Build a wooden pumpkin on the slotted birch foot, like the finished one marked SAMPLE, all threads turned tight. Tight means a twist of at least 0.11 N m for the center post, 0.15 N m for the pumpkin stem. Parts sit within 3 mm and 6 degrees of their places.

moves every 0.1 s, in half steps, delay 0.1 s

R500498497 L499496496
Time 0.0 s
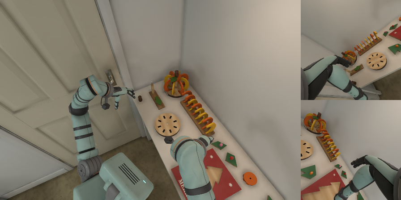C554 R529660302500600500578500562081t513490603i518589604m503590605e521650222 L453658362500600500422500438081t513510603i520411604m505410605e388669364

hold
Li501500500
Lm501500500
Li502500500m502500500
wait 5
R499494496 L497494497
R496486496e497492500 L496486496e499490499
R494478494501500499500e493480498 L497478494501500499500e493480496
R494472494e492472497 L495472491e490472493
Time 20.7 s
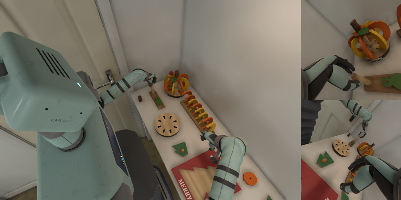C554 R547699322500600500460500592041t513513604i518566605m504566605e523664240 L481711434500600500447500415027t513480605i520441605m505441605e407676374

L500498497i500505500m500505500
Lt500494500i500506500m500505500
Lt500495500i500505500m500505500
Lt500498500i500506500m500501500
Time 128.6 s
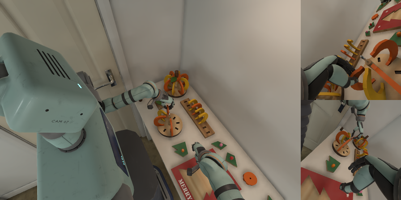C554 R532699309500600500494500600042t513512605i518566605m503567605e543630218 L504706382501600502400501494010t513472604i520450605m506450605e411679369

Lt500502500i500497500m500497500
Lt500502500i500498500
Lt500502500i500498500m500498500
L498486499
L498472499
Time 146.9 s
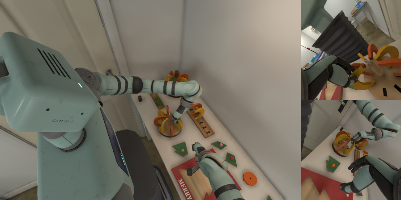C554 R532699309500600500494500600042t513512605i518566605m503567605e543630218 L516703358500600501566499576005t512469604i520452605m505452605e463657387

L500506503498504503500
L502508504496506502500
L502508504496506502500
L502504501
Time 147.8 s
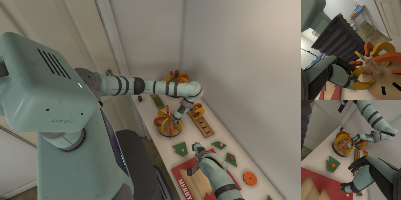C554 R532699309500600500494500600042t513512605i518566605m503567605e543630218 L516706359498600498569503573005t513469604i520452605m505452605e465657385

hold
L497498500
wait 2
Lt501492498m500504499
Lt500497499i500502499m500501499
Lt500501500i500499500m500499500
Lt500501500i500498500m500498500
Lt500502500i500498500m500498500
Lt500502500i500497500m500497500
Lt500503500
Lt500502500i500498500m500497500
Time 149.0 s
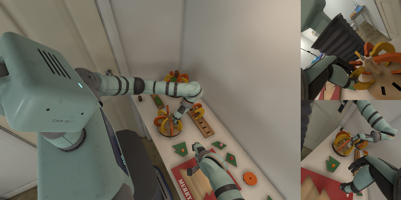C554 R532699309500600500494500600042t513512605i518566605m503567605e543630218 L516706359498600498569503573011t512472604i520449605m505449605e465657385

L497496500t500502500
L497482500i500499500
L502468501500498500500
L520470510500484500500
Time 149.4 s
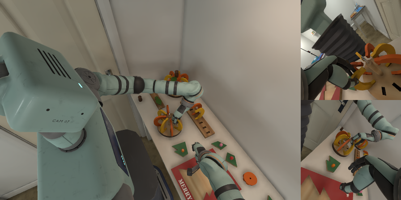C554 R532699309500600500494500600042t513512605i518566605m503567605e543630218 L517702360498600498568503573015t512474604i520447605m505447605e465655387

L541480519500466500500
L559486528501444498500
L570488534501426498500
L571490536501420498500
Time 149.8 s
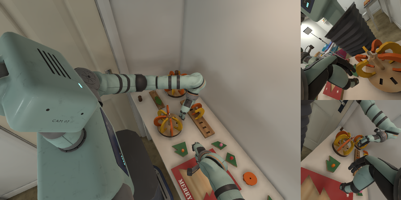C554 R532699309500600500494500600042t513512605i518566605m503567605e543630218 L529699366499600498534503594015t512474604i520447605m505446605e469653386

L568492536504420498500
L565496533504424498500
L561500530502432497500
L556504526502446497500
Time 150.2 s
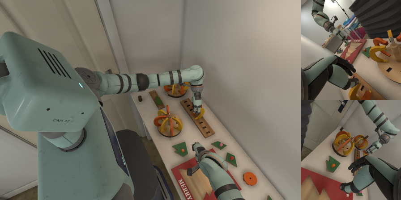C554 R532699309500600500494500600042t513512605i518566605m503567605e543630218 L544699374499600499477501597015t512474604i520447605m505446605e471651386

L547504521503462500500
L527500511503478500500
hold
hold
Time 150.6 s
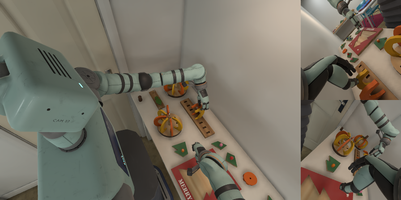C554 R532699309500600500494500600042t513512605i518566605m503567605e543630218 L551700377499600500460500592015t512474604i520447605m505446605e474649384

hold
hold
hold
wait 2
L497506498
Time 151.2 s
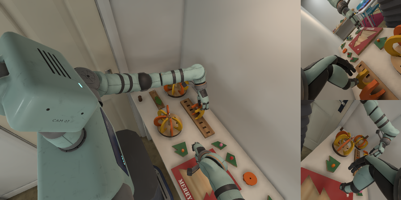C554 R532699309500600500494500600042t513512605i518566605m503567605e543630218 L551700377500600500460500592015t512474604i520447605m505446605e474650384

L495518496
L495522496
L496520499t500498500i500502500m500503500
L497512500501500498500t500496500i500504500m500505500
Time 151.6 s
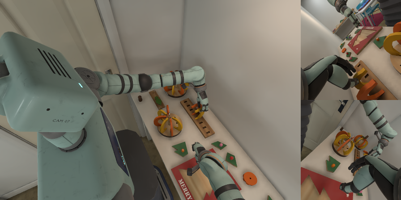C554 R532699309500600500494500600042t513512605i518566605m503567605e543630218 L551704376500600500460500592015t512474604i520447605m505447605e474650383

Lm500505500
Lt500496500i500504500m500505500
Lt500496500i500504500m500505500
Lt500501500i499505500m500501500
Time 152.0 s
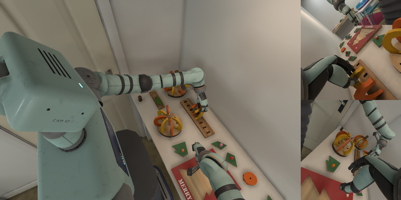C554 R532699309500600500494500600042t513512605i518566605m503567605e543630218 L551706376500600500460500592007t512471604i521451605m505452606e474651383

Lt500497499i499501500m500502499
Lt501492498i499502499m500503498
Lt502487496i499503498m500505497
Lt502487496i499504498
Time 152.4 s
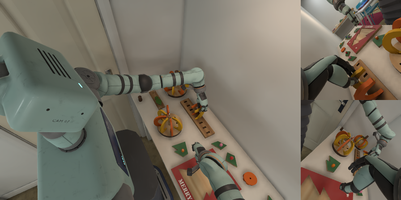C554 R532699309500600500494500600042t513512605i518566605m503567605e543630218 L551706376500600500460500592006t513471604i520452605m505453605e474651383

L498494499t501487496i499506498m499507497
L498476499t501488496
L494458498
L479464494500496500500
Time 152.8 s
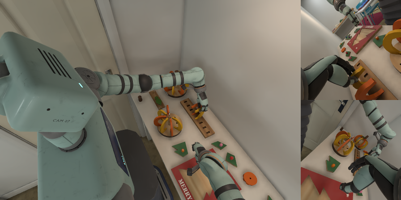C554 R532699309500600500494500600042t513512605i518566605m503567605e543630218 L551703376500600500460500592004t513470604i520452605m505453605e473651384

L461478488500488500500
L435488479500476500500
L412494476499466502500e390560520
L397496493497458500500e377552518
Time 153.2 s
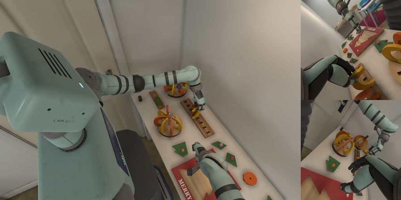C554 R532699309500600500494500600042t513512605i518566605m503567605e543630217 L540699373500600501448499585004t513470604i520452605m505453605e454661389

L395496511499456502500e374536518
L408496527499464502500
L426502533499472502500
L455510525499484502500
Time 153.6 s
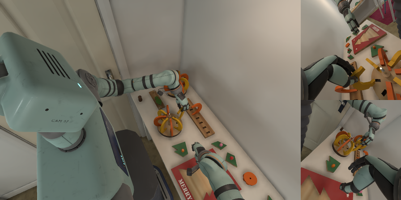C554 R532699309500600500494500600042t513512605i518566605m503567605e543630218 L519698376500600501425499566004t513470604i520452605m505453605e430666392

L479516514
L493510505
L497502500
hold
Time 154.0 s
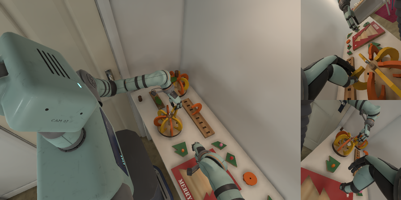C554 R532699309500600499494501600042t513512605i518566605m503567605e543630218 L515701378499600500422499563004t513470604i520452605m505453605e426666392

hold
hold
L501498498500506500500
L504500498500512500500
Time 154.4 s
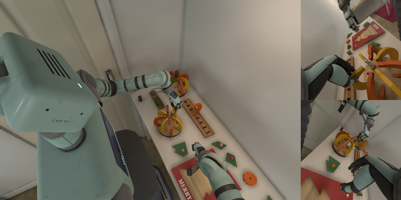C554 R532699309500600500494500600042t513512605i518566605m503567605e543630218 L515701378499600500423499564004t513470604i520452605m505453605e427666392

L502502497t500488496m500506497
L500502497
L498500499
L498500499
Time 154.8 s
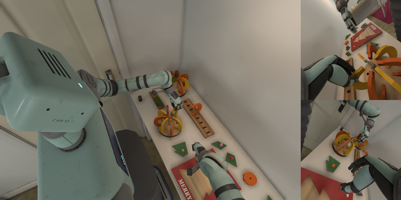C554 R532699309500600500494500600042t513512605i518566605m503567605e543630218 L515702378499600500426499567004t512470604i520452605m506453605e428666392

L498502499
L498504499
L496504499498504499500
L496506499500506497500
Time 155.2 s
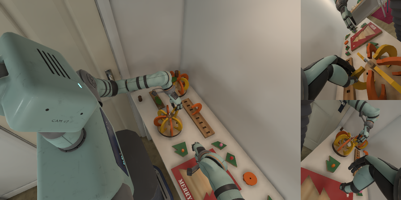C554 R532699309500600500494500600042t513512605i518566605m503567605e543630218 L515703378500600500427500568004t512470604i520452605m506453605e428666392

L496508499500504497500
L494506498500504497500
L496502499
hold
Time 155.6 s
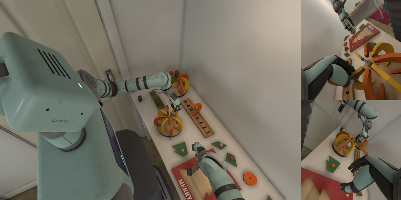C554 R532699309500600500494500600042t513512605i518566605m503567605e543630218 L514705378501600499429501570004t512470604i520452605m506453605e427667391

hold
Lt500491497i499504498m499505498
Lt500497499i500501499m500502499
Lt500501500i500499500m500499500
Lt500501500i500499500
Lt500502500i500498500m500498500
Lt500502500i500497500m500497500
Lt500504500i500496500m500496500
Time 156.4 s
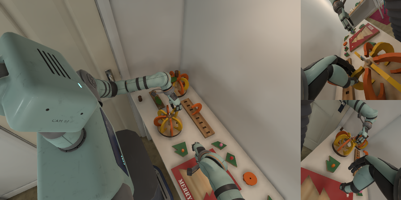C554 R532699309500600500494500600042t513512605i518566605m503567605e543630218 L514705378501600499428501570010t512472605i520450605m506450606e427667391

Lt500503500m500496500
hold
hold
L498496499
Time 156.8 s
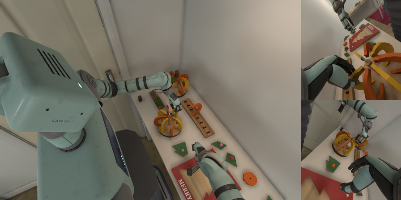C554 R532699309500600499494500600042t513512605i518566605m503567605e543630218 L514705378501600499428501570016t512475605i520447605m506447606e427667391

L498482499
L501468498500502500500
L517472501500506500500
L538482507500512500500e550490504
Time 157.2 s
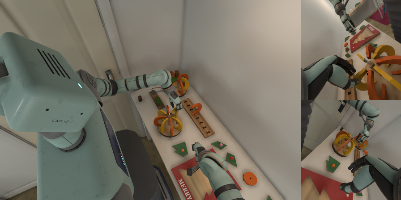C554 R532699309500600500494500600042t513512605i518566605m503567605e543630218 L516701379501600499430501571016t512475604i520447605m506446606e429665393

L566490513500522500500e587482499
L592496516502532501500e621468495
L603496517502536501500e636454485
L599496514502536501500
